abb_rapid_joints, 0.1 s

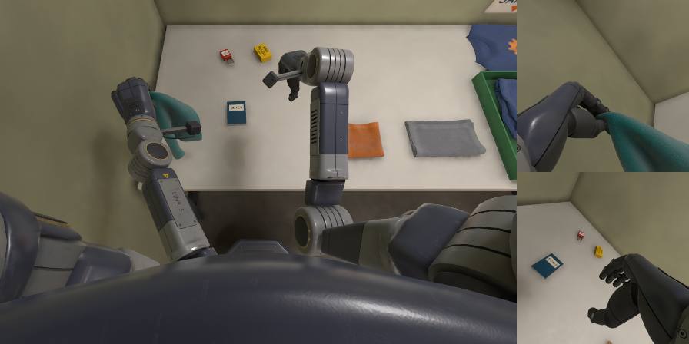R joints -42 26 39 92 -7 -71 -15, 555 -81 297, 8 2 -100, 96 26 9, 54, tips 15 12 124, 21 81 125, 4 81 125, -13 81 122, -28 84 109. L joints 76 -29 -51 109 -158 10 135, 504 283 331, 66 27 -71, -65 -26 -71, 0, tips 14 -41 125, 24 -53 126, 5 -53 126, -13 -47 121, -28 -49 110. Torso joints 820. Base. Head 0 69. Camera 89 0 855, 36 0 -93, 0 -100 0
T_ROB_R: MoveAbsJ [-42.3,26.1,39.0,92.1,-6.6,-71.2,-15.0], vmax, fine, tool0;
T_ROB_R: g_MoveTo 54.2;
T_ROB_R: Set_thumb [15.3,12.1,124.2];
T_ROB_R: Set_index [21.4,81.1,125.2];
T_ROB_R: Set_middle [4.3,81.4,125.5];
T_ROB_R: Set_ring [-12.7,81.3,121.6];
T_ROB_R: Set_little [-28.0,84.3,109.4];
T_ROB_L: MoveAbsJ [75.8,-29.3,-50.5,108.6,-157.6,9.5,134.7], vmax, fine, tool0;
T_ROB_L: g_MoveTo 0.0;
T_ROB_L: Set_thumb [13.6,-41.2,125.1];
T_ROB_L: Set_index [23.8,-52.8,126.5];
T_ROB_L: Set_middle [4.9,-53.2,126.2];
T_ROB_L: Set_ring [-12.7,-47.0,121.2];
T_ROB_L: Set_little [-27.8,-48.9,109.5];
Set_torso [819.7];
Set_base [0.0,0.0,0.0];
Set_head [-0.1,68.7];

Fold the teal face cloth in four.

T_ROB_R: Set_thumb [15.4,11.8,124.2];
T_ROB_R: Set_index [21.3,81.0,125.2];
T_ROB_R: Set_middle [4.3,81.6,125.5];
T_ROB_R: Set_ring [-12.6,80.7,121.6];
T_ROB_R: Set_little [-27.9,84.3,109.4];
T_ROB_L: Set_thumb [18.5,-73.2,110.2];
T_ROB_L: Set_index [19.0,-33.7,118.3];
T_ROB_L: Set_middle [4.7,-43.3,121.3];
T_ROB_L: Set_ring [-12.7,-46.8,121.1];
T_ROB_L: Set_little [-27.7,-49.2,109.5];
Set_base [0.0,-0.2,0.0];
